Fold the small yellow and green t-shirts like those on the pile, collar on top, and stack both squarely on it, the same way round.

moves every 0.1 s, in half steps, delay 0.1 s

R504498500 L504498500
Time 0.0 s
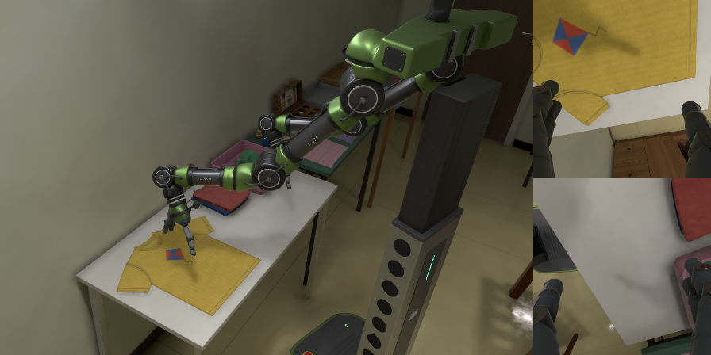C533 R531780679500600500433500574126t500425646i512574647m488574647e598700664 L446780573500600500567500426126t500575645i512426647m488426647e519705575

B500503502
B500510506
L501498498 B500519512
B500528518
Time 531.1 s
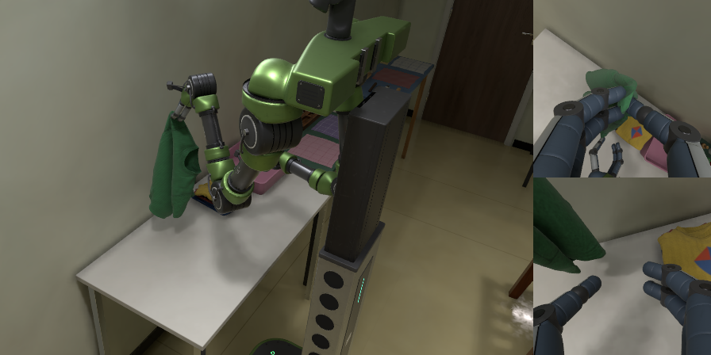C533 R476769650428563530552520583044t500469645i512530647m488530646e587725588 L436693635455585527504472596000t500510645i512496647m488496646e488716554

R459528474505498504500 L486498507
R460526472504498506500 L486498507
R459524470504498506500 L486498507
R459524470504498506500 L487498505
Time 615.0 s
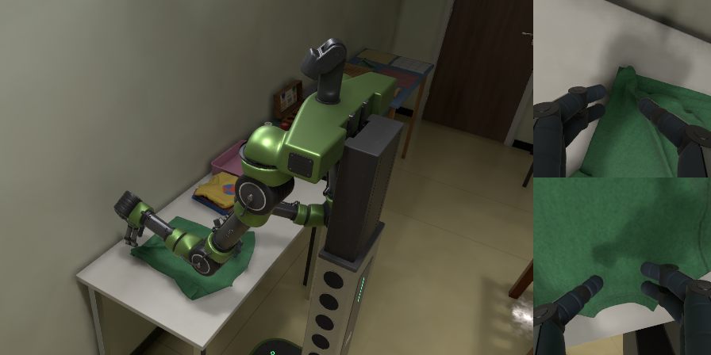C533 R487817594500600500571500571040t500471646i512528647m488528647e586769607 L401807602488599507529497596034t500526645i512475647m488475647e475761535

R521536459
R515536472
R509530480
R506518487
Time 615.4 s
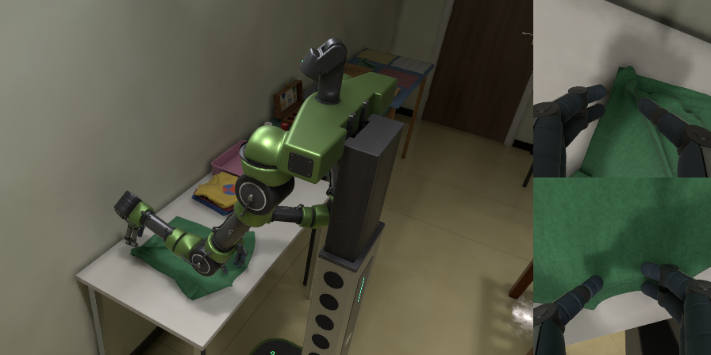C533 R491823587500600500571500571040t500471646i512528647m488528647e589769610 L401807602488599507529497596034t500526645i512475647m488475647e475761535

hold
L503498499
hold
hold
hold
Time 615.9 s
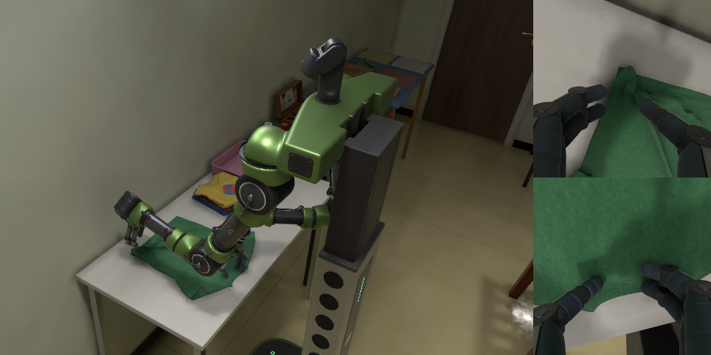C533 R491825585500600500571500571040t500471646i512528647m488528647e589768611 L401807602488599507529497596034t500526645i512475647m488475647e475761535

R502502501
R503504499
R503506499
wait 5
R505504498
R510504498
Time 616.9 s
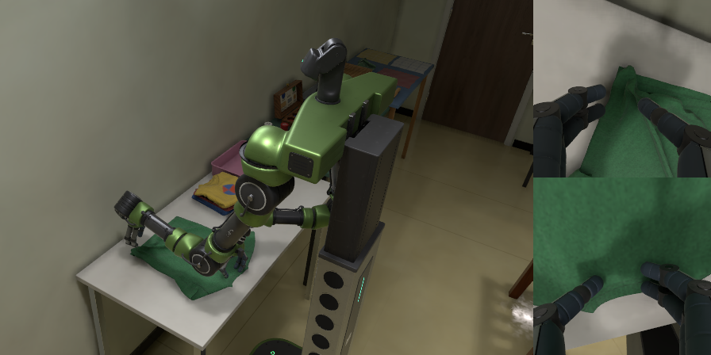C533 R491825585500600500571500571040t500471646i512528646m488528647e590768611 L401807602488599507529497596034t500526645i512475647m488475647e475761535

R515504496
R518504495
R520504494501498498500t500501500
R523504493
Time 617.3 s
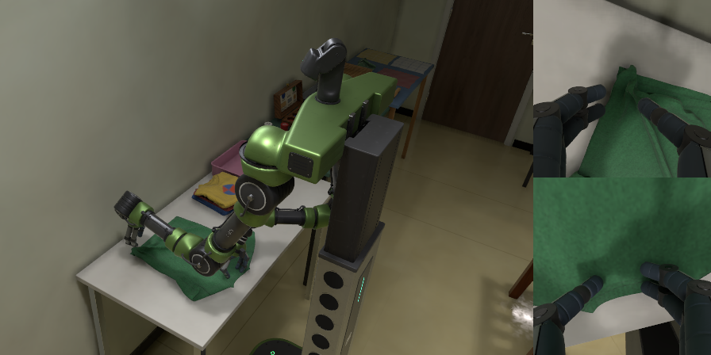C533 R493825585499600500571500571039t500471646i512527646m488528647e591768611 L401807602488599507529497596034t500526645i512475647m488475647e475761535

R523504493501496498500
R523504493i500501501
R525504494
R525504494500498500500
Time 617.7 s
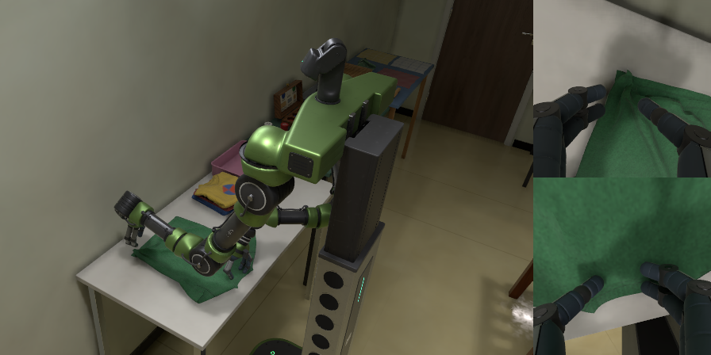C533 R496825583500600500569500572039t500471645i512527647m488528647e593767612 L401807602488599507529497596034t500526645i512475647m488475647e475761535

R525504494500496500500
R523504493
R520504494t500499500i500502501
R518504495
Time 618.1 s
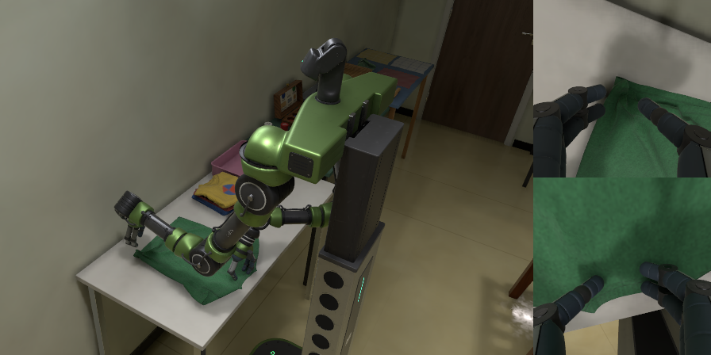C533 R500825583499600500568500573038t500471645i512527647m488528647e596766614 L401807602488599507529497596034t500526645i512475647m488475647e475761535

R515504496499498497500i500503501
R512504497
hold
R505504498500500500500
